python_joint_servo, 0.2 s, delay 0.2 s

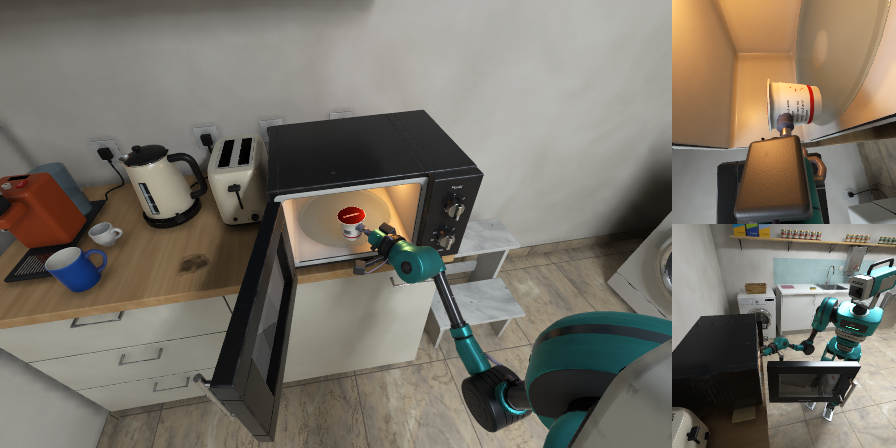R joints 30 6 34 111 -152 42 -129, 516 -381 979, 96 -27 -11, -17 -22 -96, 0. Torso joints 436. Camera 215 81 1492, 47 -57 -67, -80 -59 -5
arm.servo_j([0.521, 0.113, 0.590, 1.934, -2.648, 0.732, -2.249])
arm.gripper.move(0.000)
torso.move(0.436)

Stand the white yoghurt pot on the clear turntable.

arm.servo_j([0.753, 0.154, 0.597, 1.604, -2.829, 0.596, -2.218])
